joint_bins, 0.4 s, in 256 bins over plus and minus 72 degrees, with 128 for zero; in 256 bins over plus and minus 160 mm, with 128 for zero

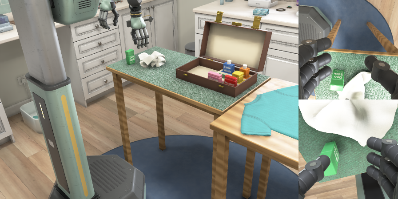R joints 95 2 -116 97 -64 2 -74, 441 35 923, -1 -1 -100, -20 -98 1, 51, tips 0 -35 145, 23 34 147, 0 34 146, -23 34 147. L joints 105 53 -118 122 -72 0 -23, 435 268 991, -1 0 -100, 100 2 -1, 47, tips 0 33 145, 23 -31 147, 0 -32 147, -23 -31 147. Torso joints 820. Base. Camera -583 -1195 1462, 57 66 -49, 73 -68 -8

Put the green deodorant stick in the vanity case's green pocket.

127 115 129 119 127 131 120 104 128 128 128 128 128 128 128 128 128 128 128 128 128 128 128 128 128 128 128 96 128 128 128 128 128 128 128 128 128 128 128 128 128 128 128 128
